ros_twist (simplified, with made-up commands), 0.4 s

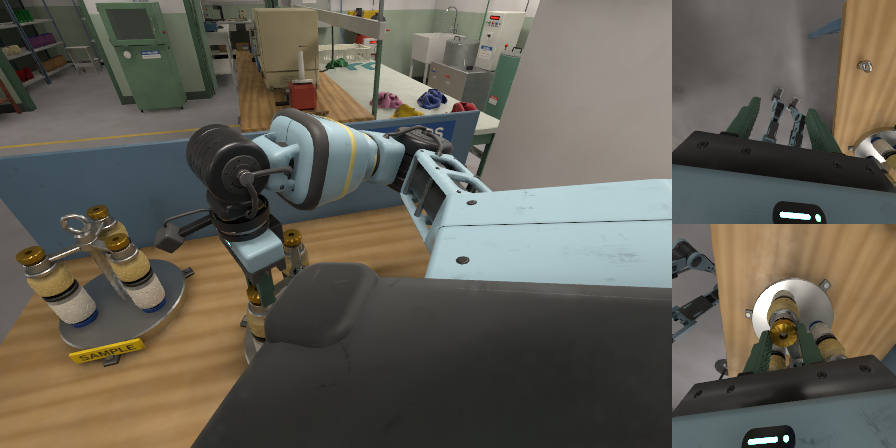R 349 -305 222, -1 -1 -100, 89 -46 0, 35. L 397 252 317, 0 1 -100, 31 -95 -1, 64. Base. Head -66 38. Camera 122 -80 577, 32 -72 -61, -91 -41 0

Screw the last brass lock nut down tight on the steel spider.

right_twist: {linear: {x: 0.000, y: -0.001, z: 0.000}, angular: {x: 0.01, y: 0.01, z: -1.92}}
right_gripper: {position: 0.000}
left_twist: {linear: {x: 0.000, y: 0.000, z: 0.000}, angular: {x: 0.00, y: 0.00, z: 0.00}}
left_gripper: {position: 0.064}
cmd_vel: {linear: {x: 0.000, y: 0.000}, angular: {z: 0.000}}
head: {pan: 0.00, tilt: 0.00}
